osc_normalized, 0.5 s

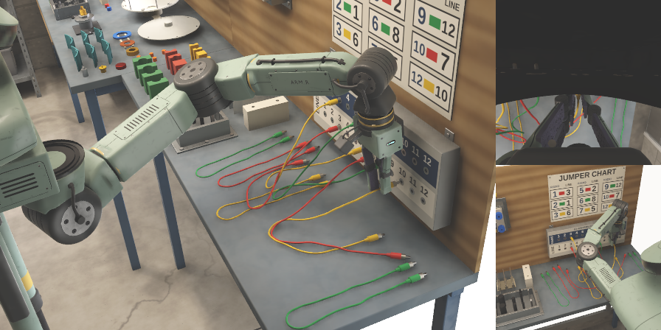R 794 -213 123, 13 -1 -99, -8 -100 0, 11. Base. Camera 177 -955 829, 34 75 -56, 88 -46 -9

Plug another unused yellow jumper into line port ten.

[0.097, -0.009, -0.011, -0.006, -0.083, 0.000, 1.00, 0.000, 0.000, 0.000]
